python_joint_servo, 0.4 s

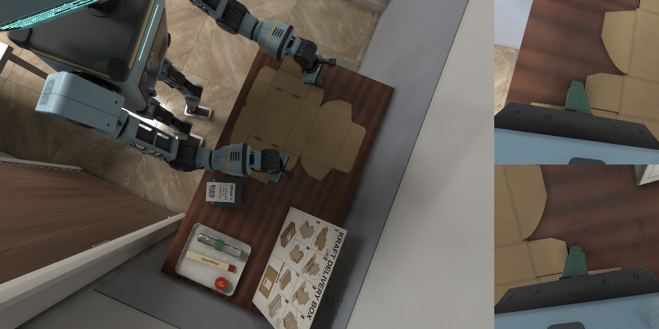R joints 54 8 -20 64 11 -78 22, 636 -230 15, 38 -4 -93, -12 -99 -1, 0. L joints 57 3 -17 53 10 -62 5, 686 196 15, 52 -5 -85, -13 -99 -2, 0. Torso joints 486. Base. Camera 504 -337 1127, -2 9 -100, 96 28 0
right.servo_j([0.938, 0.143, -0.356, 1.116, 0.195, -1.362, 0.383])
right.gripper.move(0.000)
left.servo_j([1.002, 0.056, -0.299, 0.927, 0.177, -1.088, 0.083])
left.gripper.move(0.000)
torso.move(0.486)
base.move(0.000, 0.000, 0.000)

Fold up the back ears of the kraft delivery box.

right.servo_j([0.943, 0.125, -0.364, 1.115, 0.187, -1.373, 0.398])
left.servo_j([1.002, 0.041, -0.306, 0.937, 0.163, -1.105, 0.101])
torso.move(0.485)
